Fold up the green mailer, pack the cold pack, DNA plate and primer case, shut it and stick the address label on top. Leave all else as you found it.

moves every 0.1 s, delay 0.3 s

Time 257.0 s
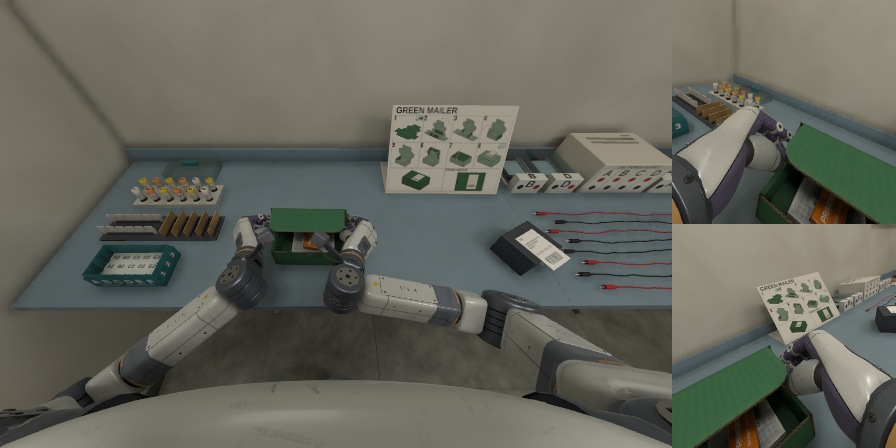C551 R509627351469557576581475553000t518541623i522559626m504551625r488549620l472550609e583620288 L458627354538558572575525439000t524462624i527444627m505451623r488455620l473451610e396623252 E500552

hold
hold
Rt496509497i499491498m500499500 Lt490476490
Rt501500500i500499500m500500501
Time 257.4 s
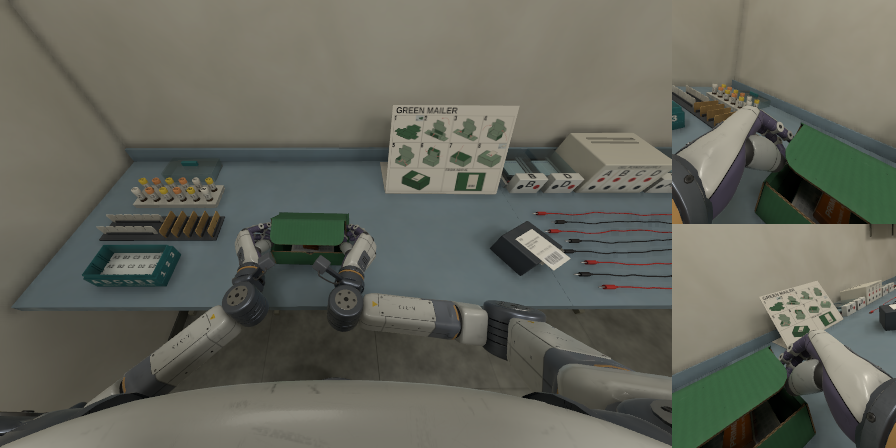C551 R509632349468546583580466550000t518540624i522559626m504550624r488549620l472550609e585622284 L457632352539547579575533443000t525463625i528444627m505452622r488455620l473451610e397624243 E500552

Rt500498500i500502500m500502500r500502500l500502500
Rt499496500i500504500m500505500r500505500l500505500
Rt498489500i500511500m500513500r500512501l500512500
Rt497489500i499508499r500510500l500516500
Rt497493500i499505498m500509501r500509501l500511500
Ri499500498m500504501r500506501l500506500
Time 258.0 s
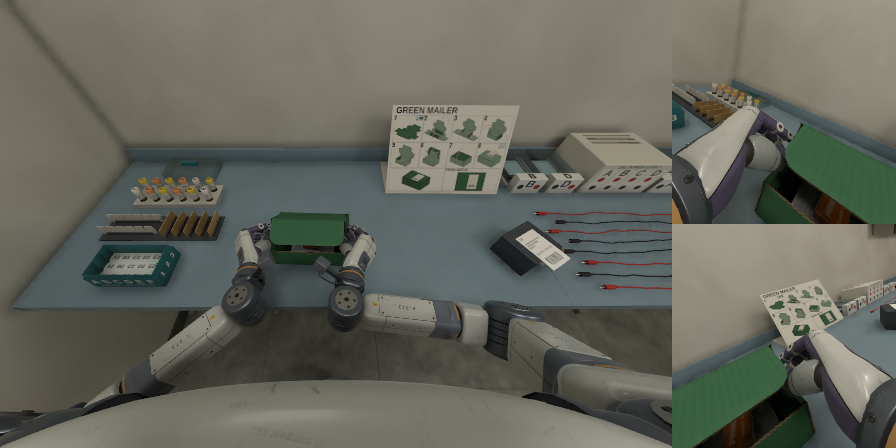C551 R509633348468547582579466550003t519539624i522561627m504551624r488550620l472551609e585622284 L457632351539547579575533443000t525463625i528444627m505452622r488455620l473451610e397624243 E500552

Rr500505501l500502500
Ri500498499
hold
Rt500504499i500501500m500499500r500497500l500497500
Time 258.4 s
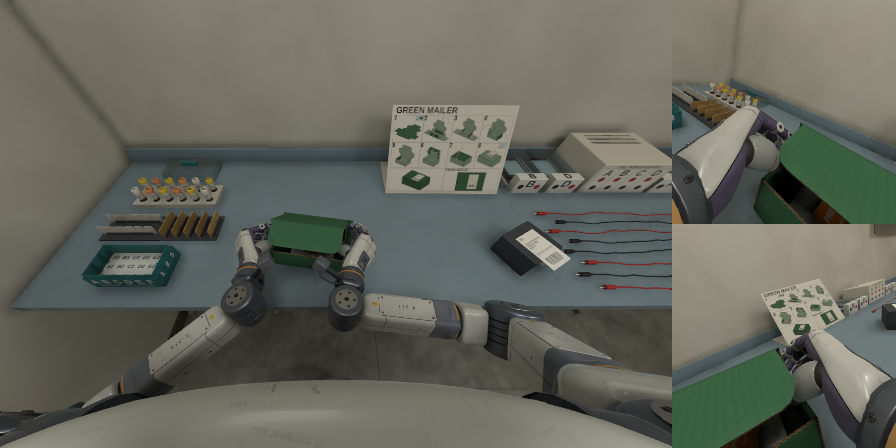C551 R508633349467548582579466551024t516528624i521570625m504564625r488563621l472567609e585622284 L458632351541547578574533442000t524463624i529445627m505452622r488455620l473451610e396624243 E500552

Rt500508498i500499500m500498499
hold
R502498495t500505499
R505493487t500503500i500498500e505504489
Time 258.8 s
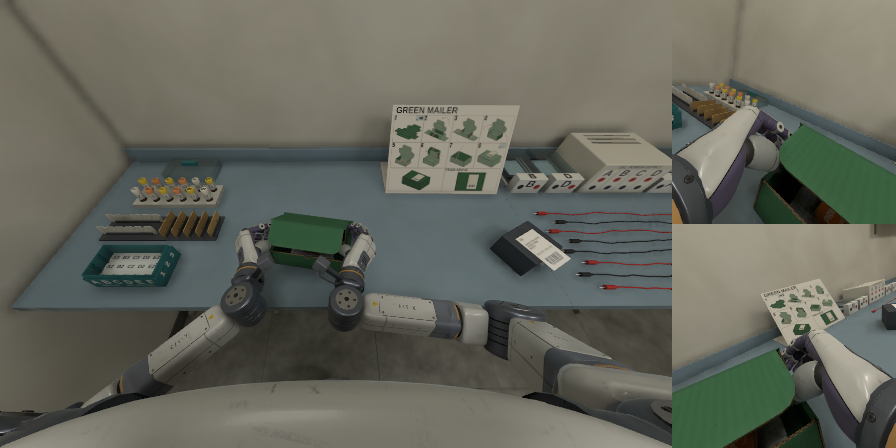C551 R508633349467548582579466551023t515529624i521569624m504565625r488565622l473567609e585622284 L458632351541547578574533441000t524463624i529445627m505452622r488455620l473451610e396624243 E500552

R509488480t500502500e508508480
R512486476t499504499e510509476
R518482480497496498500t499503499i500501500e522500481
R527478488493489492500t498503499e541483493 L497503501
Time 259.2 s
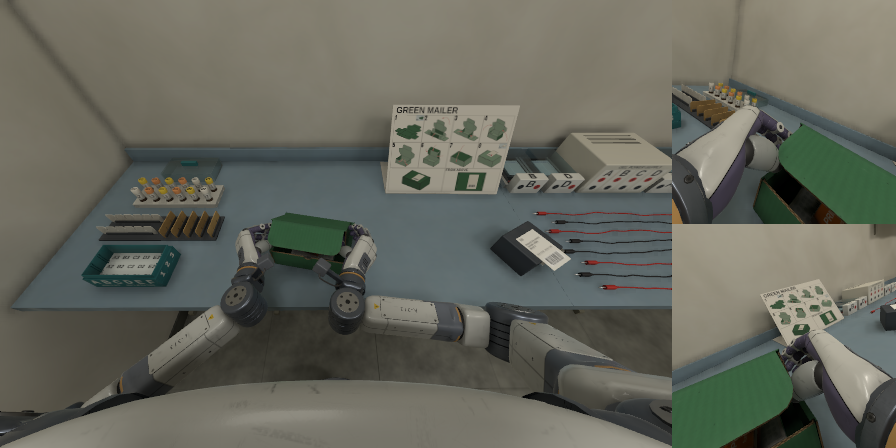C551 R509633347467548581579466552017t516534623i521569624m504563624r488563622l473565609e586622282 L458632351541547578574532441000t524463625i529446627m505452622r488455620l473451610e396624243 E500552

R532474496490484488500t497505498i500503500m500502500r500502500l500502500e553468503 Lt490474489i492512494
R532474499489483487500t494508498i500505500m500505500r500505500l500505500e554460506 Lt493470488i494507496
R522478501489482488500i500503500 Li496508496
R507483504489483489500t498489501i500511501m500513501r500513500l500513500 Lt496476490i498513494
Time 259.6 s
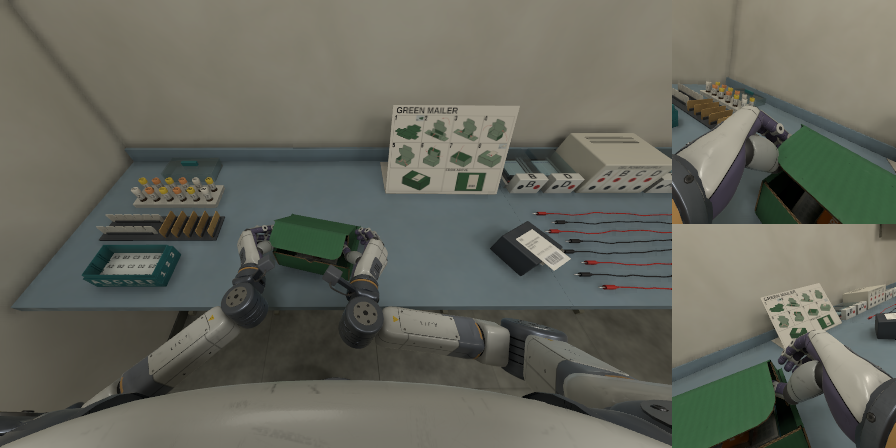C551 R514625339464553577574466558030t522520625i521568625m504563624r488563622l473565609e593622276 L460632350544547577573532439000t525468626i525454624m505452622r488455620l473451610e396624243 E500552

R496488508490485490500t499486501i500512501m500513501r500514500l500515500 Lt496478491i499515493
R490490511491487490500t499484501m500513501l500514500 Li497513495
R488492512492487491500r500508500
R487493511492487491500t500490500i500505500m500508500r500509500l500505500 Lt492478491i496514493
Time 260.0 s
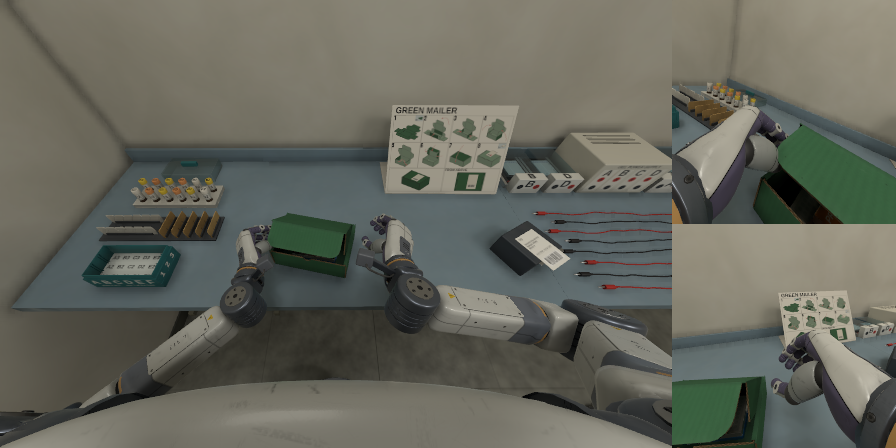C551 R522617338458570558551466579030t516527624i521574625m504570625r488569622l473571610e610608279 L458633351542547578573533440000t524463625i523450625m505452622r488455620l473451610e395623243 E500552

R487493511492487491500t500492500i500506500m500508500r500509500l500507499
R487492511491487491500t500491500i500508500m500509500r500509500l500508498e494480524
R486492511491487491500t500492500i500508500m500509500r500508500l500507497e493479525 Lt495479491i501515493
R485492512491487491500t500492500i500507500m500508500r500508500l500506498e490480524 Li502516493
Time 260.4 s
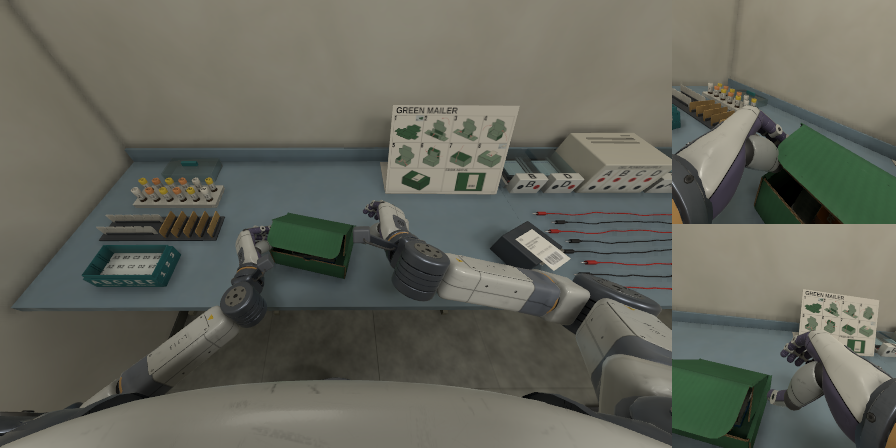C551 R518614342459582541531470590058t515510625i521584626m504583626r488584622l473586610e611601287 L458633351542547578573533441000t524463625i521451625m505452622r488455620l473451610e396624243 E500552

R480494512491486490500t500491500i500508500m500509500r500509500l500507497e483482526 Lt495480492
R471496511490484488500e473482532 Li499513494
R458500509489483487500e459484537
R446503507488483487500e446486538
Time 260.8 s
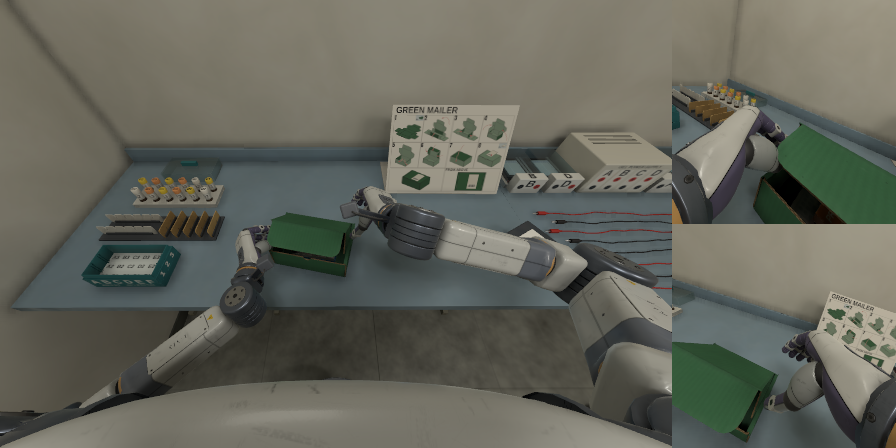C551 R513611346465591522510480597080t515500625i521594626m504595626r488595622l473594607e608592297 L458632351542547578573533440000t524462624i521450625m505452622r488455620l473451610e395623243 E500552

R442511505489484489500e442491531 Lt490478491
R447521503491486490500e447498521
R463521501494490493500e462500512
R483512501
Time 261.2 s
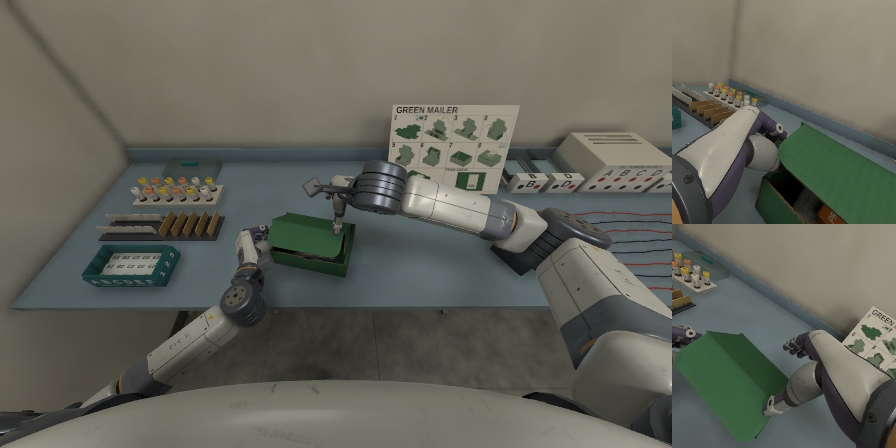C551 R497611349478598501484496599092t515493625i521600626m504601626r488601622l473600604e592586311 L458633351541548578574533441000t526463624i525451625m505452622r488455620l473451610e396624243 E500552

R497504501500499500500
hold
hold
hold
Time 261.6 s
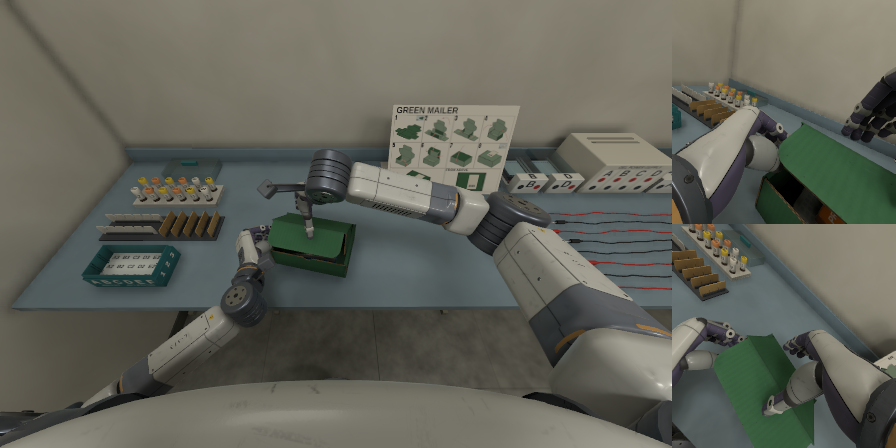C551 R482618349490599489470508595092t515493625i521600626m504601626r488601622l473600604e576585318 L458633351541548578574533441000t526464624i525451625m505452622r488455620l473451610e396624243 E500552

hold
R500499499
hold
hold
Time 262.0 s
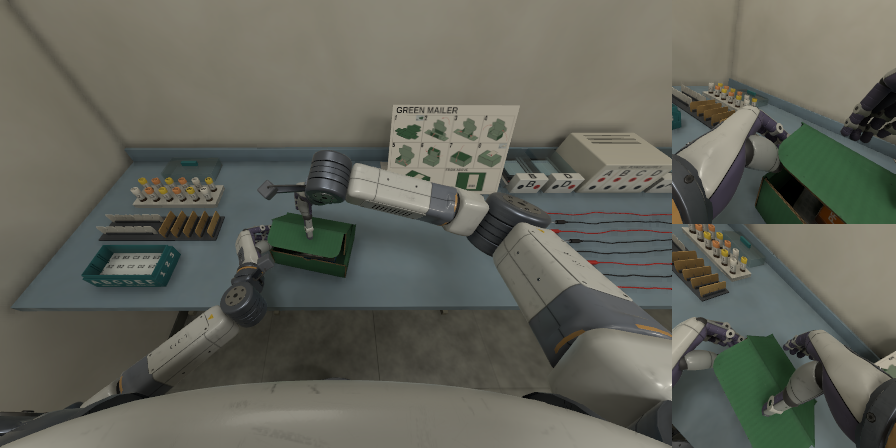C551 R482618350489599489470507595092t515493625i521600626m504601626r488601622l473600604e576585318 L458633351541548577574533441000t526464624i525451625m505452622r488455620l473451610e396624243 E500552

Lt489479492
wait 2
R500501495495506499500t500501500i500499500r500498500l500499501
R499503489490511498500t500508502i500496501m500498500r500497500l500498501 Lt493484494i495510495
R499504486488514497500t500502500i500499500m500500499 Lt497494499i498503499
R500504487490513497500t500510502i500495501m500497500 Lt500501500i501499500m500499500r500499500l500499500
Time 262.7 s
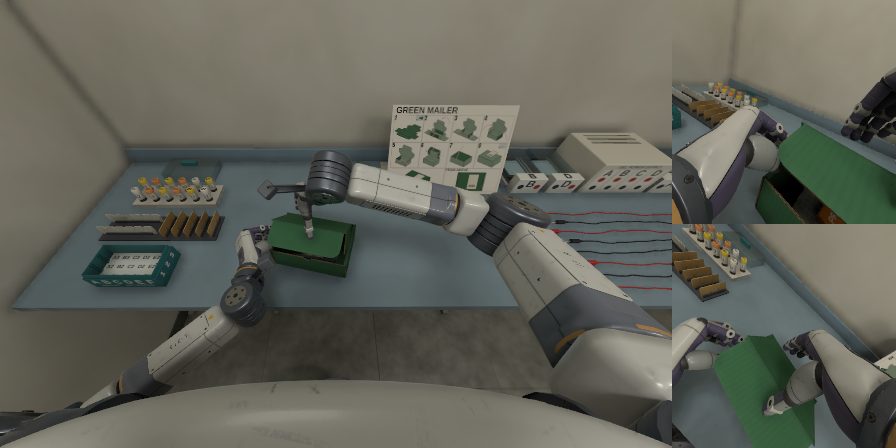C551 R482618349489599489470507595092t515493625i521600626m504601626r488601622l473600604e576585318 L458633351541548578574533441000t526464625i525451625m505452622r488455620l473451610e396624243 E500552

R500502492494508498500t500518501i500491501m500495500l499500500 Lt500504500i503497500m500496500r500496500l500496500
Rt500498500i500501500m500499501 Lt500505500i503493501m500494501r500494500l500495500
Rt500503500i500499500m500497500 Lt493511500i501485500m500488502r499480502l499485500
R501500500500500500500t500510500i500493501m500495500 L500499499t491508499i499485500m500487502r500483502l500488500
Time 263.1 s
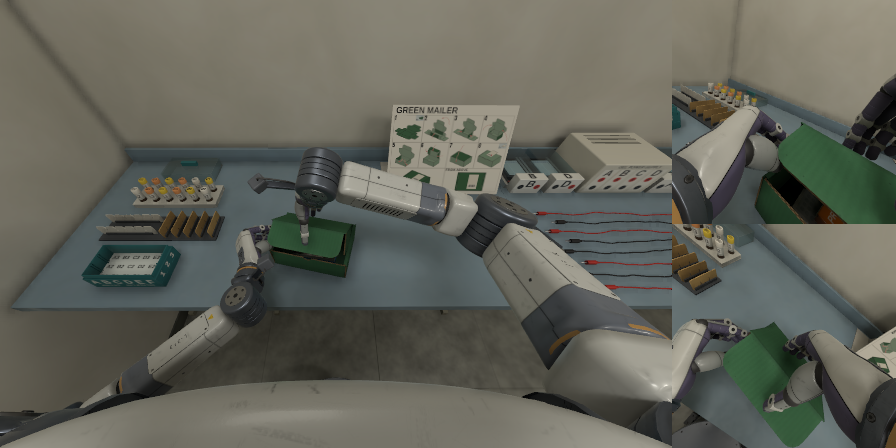C551 R482619345489597478485520597086t515498626i521598626m504600625r488598622l473598606e571586318 L458633351541548577573533441000t526464625i523450625m505452622r488455620l473451610e396624243 E500552

Rt500518500i500490501m500494500 L496494492t491503500i497491500m499490502r500488501l500492500
Rm500496500 L491490484t494498500i497498500m499494501r500496500l500494500
Rt500482497i500508498m500505500 L488487478i497501500
Rt500477497i500512497 L486486478499501502500r500499500e476480488
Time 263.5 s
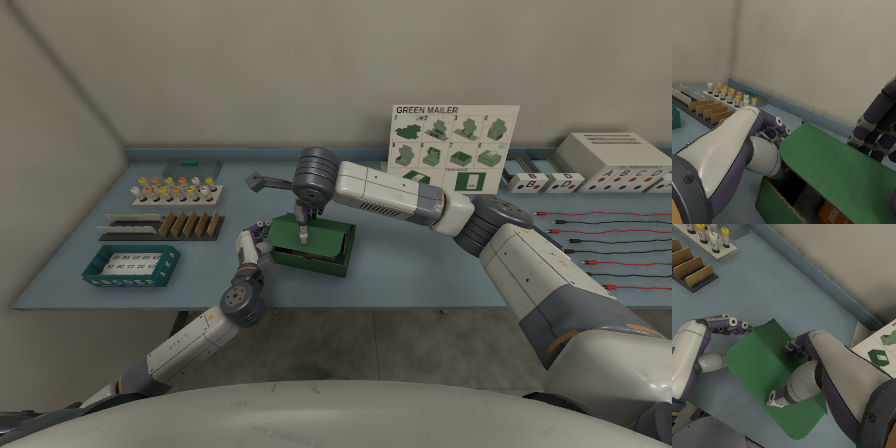C551 R482619343489596475490524597076t515505627i521595627m504596626r488598622l472596606e570586318 L458633351542548577573533440016t523472625i526440626m505443623r487442621l472440610e396623243 E500552

Rt500479498i500509498 L481489490490508511500t498498499e459463509
Rt500492499i500503499 L477493504480517521500t499500500i500499500m500499501r500499500e447443531
L476496514475522526500i500499500r500499500e448432542
Ri500499500 L478499517474524526500t500504500i500496500m500496500r500496500l500496500
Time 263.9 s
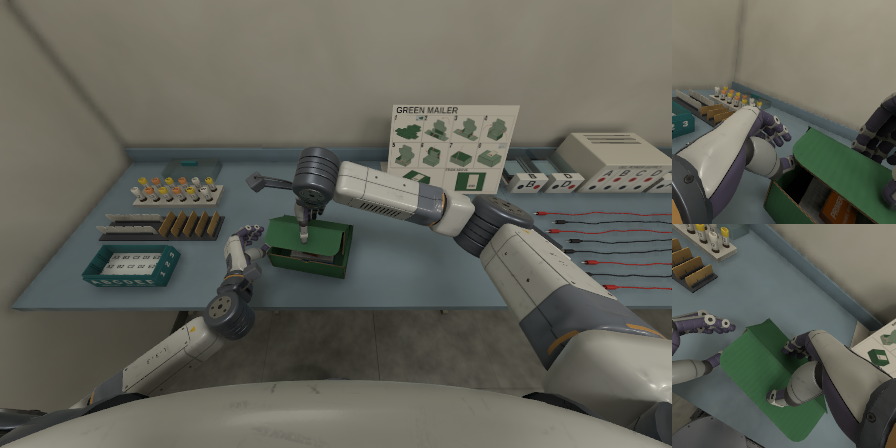C551 R482619343489596475490524597068t515510626i521592627m504594626r488598622l472596606e570586318 L454629344542548577573533440023t516473625i522435625m504435625r487435622l473432610e389618238 E500552

L482503521475526524500
L487506526477529522500t500505500i500495500m500495500r500495500l500495500
Ri500499501 L491509533478532519500t500506500i500495500m500495500r500494500l500495500
L496510537479533517500i500495500m500495500l500495500
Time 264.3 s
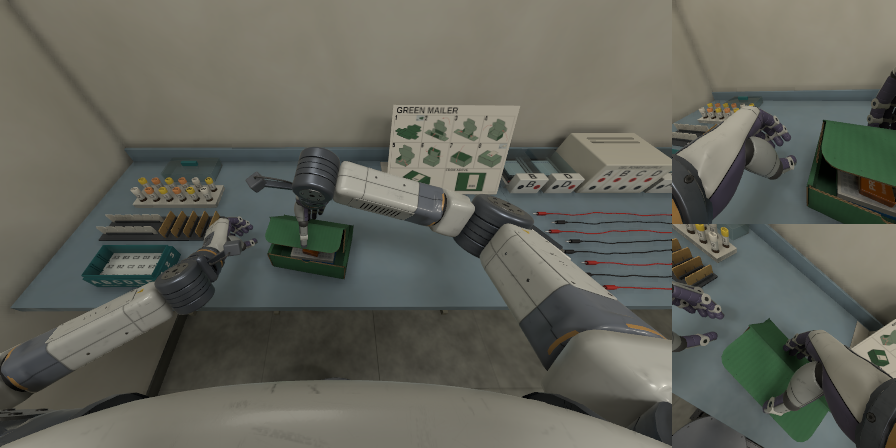C551 R482619343489596475490524597086t515496625i521598625m504597626r488598622l472596606e570586318 L444628346536581545541530414024t515473625i521433625m504433626r487433622l473431610e370594252 E500552

Ri500498501 L500511539480534516500t500507500i500494500m500494500r500494500l500494500
L504511538482536515500
Ri500498500 L509511536488539513500t500505500i500495500m500495500r500495500l500495499
L513510535494542510500
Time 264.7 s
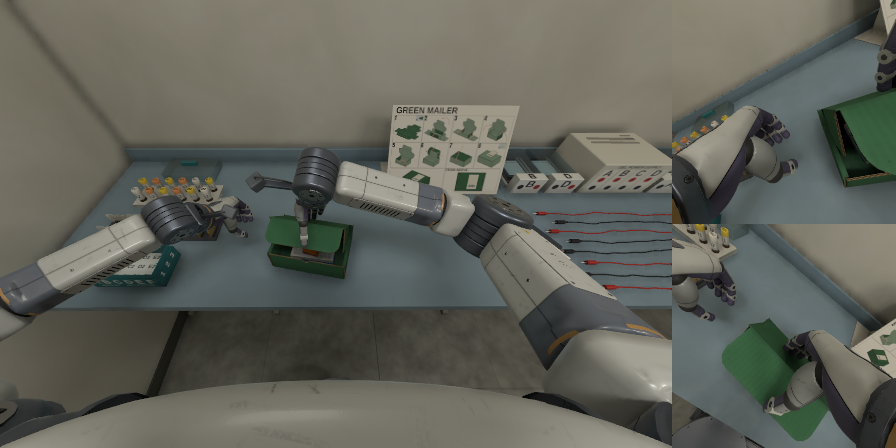C551 R482619343489596475490524597086t515496625i521598625m504597626r488598622l472596606e570586318 L439632357521598504495505400037t515479624i521427625m504427625r487426622l473425610e370585270 E500552

L517509533500542506500
L520508531504542503500
L523509528505542501500
L529508524505543500500
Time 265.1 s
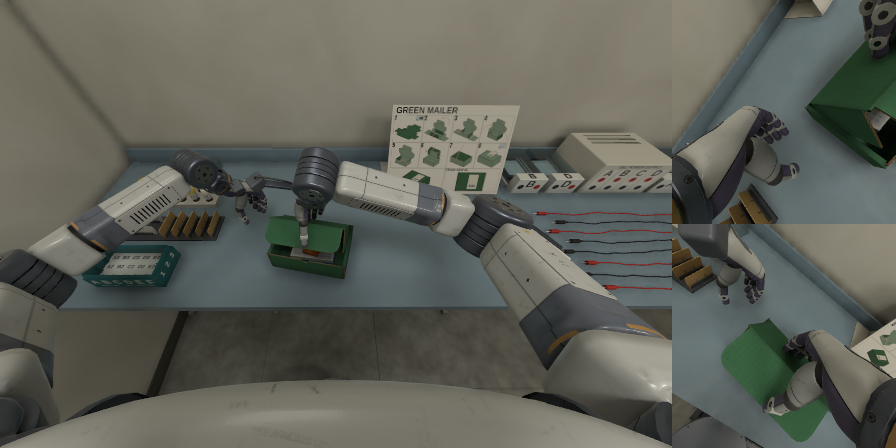C551 R482619343489596475490524597086t515496625i521597625m504597626r488598622l472596606e570586318 L441637371497598481445482419049t514485624i521421625m504421625r487421622l473419609e384586293 E500552

L540507515505541496500
Ri501498501 L552506505504538491500
L559506496503532489500
L563505491502526490500
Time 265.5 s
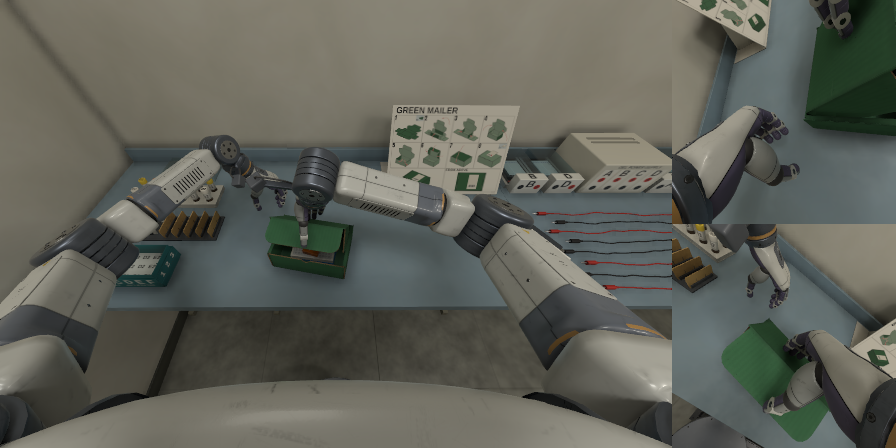C551 R482619343489596475490524597086t515496625i521597625m504597626r488598622l472596606e570586318 L450640383487599489411483457050t514485624i521421625m504421625r487420622l473418609e402587308 E500552

Ri500497500 L562506485501516494500
L558507481e521508502
L535506484500502499500
L513503490
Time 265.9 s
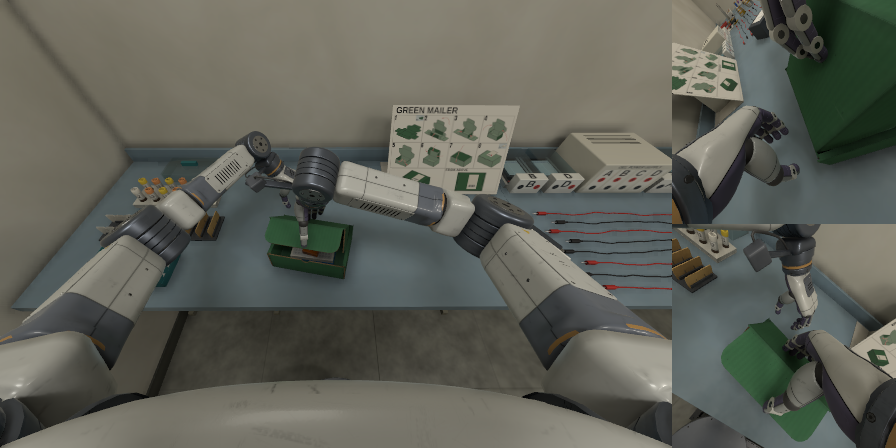C551 R482619343489596475490524597086t515496625i521597626m504597626r488598622l472596606e570586318 L475643383498600500400498509050t514485624i521421625m504421625r487420622l473418609e421589316 E500552

hold
L498501499
hold
R500500500i500499500
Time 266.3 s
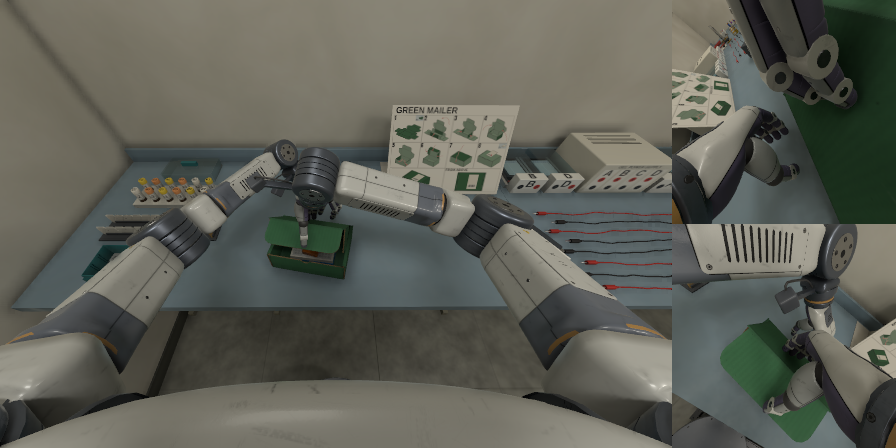C551 R482619343489596475490524597085t515496625i521596625m504597626r488598622l472596606e570586318 L491645377500600500401500516050t514485624i521421625m504420625r487420622l473418609e426592316 E500552

hold
hold
hold
Ri499500500 L499499500
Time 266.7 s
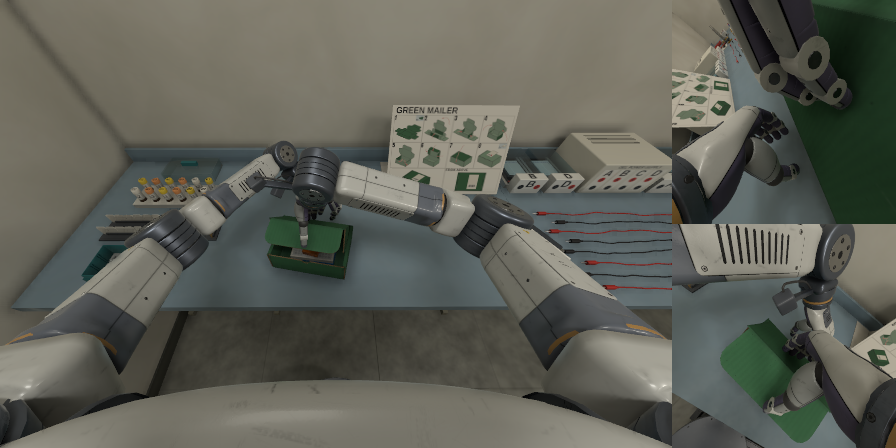C551 R482619343489596475490524597085t515496625i521596625m504597626r488598622l472596606e570586318 L491645377500600500401500516050t514485624i521421625m504420625r487420622l473418609e426592315 E500552

hold
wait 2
R498501497504498501500t500501500i500499500r500496500l500499501 L497500496500498500500
R497502495509496501500t500506501i500496501m500499500r500493500l500496502 L494500491500497500500
R499505495514497502500t500507501i501495501m500498500 L492500488500497500500
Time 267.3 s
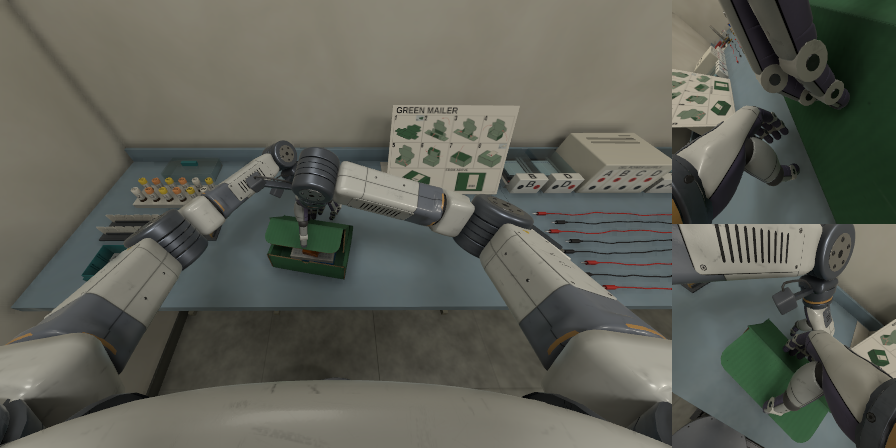C551 R482619343489596475490524597086t515496625i520596625m504597626r488598622l472596606e570586318 L491645377500600500401500516050t514485624i521421625m504420625r487420622l473418609e425592315 E500552

R500507496518499503500t500507501 L492500489500498500500
R501508498520499503500 L495500494
R502508499520499503500i500496500m500499500r500499500 L499500498500499500500
R502507500518500503500e509506495
